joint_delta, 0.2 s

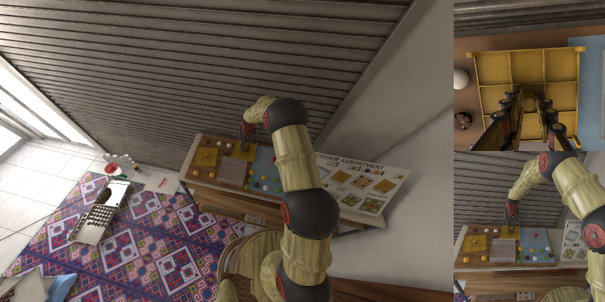R joints -16 38 25 76 0 41 24, 661 169 71, -1 0 -100, -13 -99 0, 18. Torso joints 301. Base. Camera 39 183 945, 56 9 -83, 15 -99 -1

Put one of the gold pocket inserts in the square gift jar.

R495461491519498533504491 B500500500
